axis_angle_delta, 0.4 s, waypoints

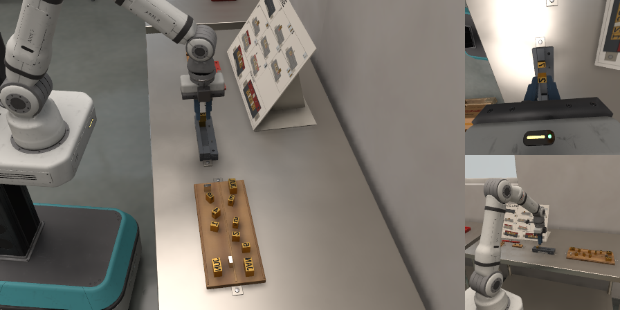R 540 -2 81, 0 0 -100, 97 22 0, 17. Base. Camera 663 -1051 955, -3 72 -70, 100 6 3

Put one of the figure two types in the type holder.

position: -0.1 0.5 -0.9; rotation: -0.01 0.51 -0.86 0.7; gripper: 0.0
base: 0.0 0.0 0.0
